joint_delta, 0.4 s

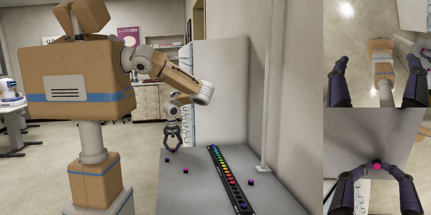R joints 34 52 -63 109 -71 -40 26, 287 -313 22, 12 3 -99, -26 97 0, 16, tips 0 -17 146, 0 16 146. L joints 120 -7 -112 73 -74 35 -101, 407 48 330, 0 0 -100, 0 -100 0, 126, tips 0 75 146, 0 -74 147. Torso joints 626. Base. Camera -816 -608 523, 93 29 -22, 29 -96 -6

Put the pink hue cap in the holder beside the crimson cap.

R533525488553459519560485t500511496i500484494 L499500500501501498501500 T501 B500500500
